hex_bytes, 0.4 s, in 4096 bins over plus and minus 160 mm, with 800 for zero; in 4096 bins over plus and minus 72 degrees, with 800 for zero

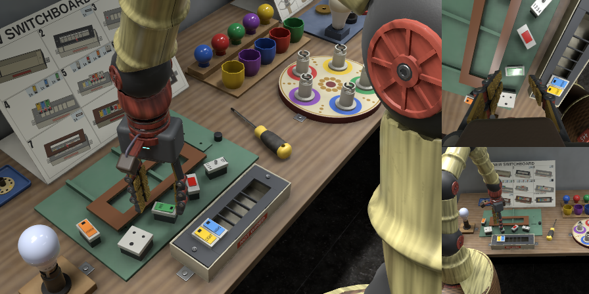R -114 677 589, 0 100 0, 96 0 -27, 57. Camera 1533, -1 68 73, 100 1 0

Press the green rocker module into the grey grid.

80580189B80080080090D
